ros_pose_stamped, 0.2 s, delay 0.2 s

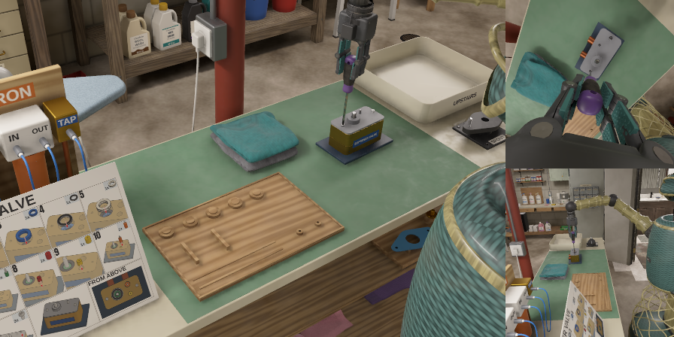R 728 -326 261, 1 3 -100, -98 -21 -1, 31. Base. Camera -243 816 1043, 61 -52 -60, -63 -77 3
pose: {position: {x: 0.7278, y: -0.3258, z: 0.2612}, orientation: {x: -0.779, y: 0.627, z: 0.006, w: 0.014}}
gripper: {position: 0.0308}
base: {forward: 0.0000, left: 0.0000, turn_left: 0.000}

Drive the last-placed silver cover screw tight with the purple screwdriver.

pose: {position: {x: 0.7261, y: -0.3254, z: 0.2518}, orientation: {x: -0.494, y: 0.869, z: 0.003, w: 0.016}}
gripper: {position: 0.0219}
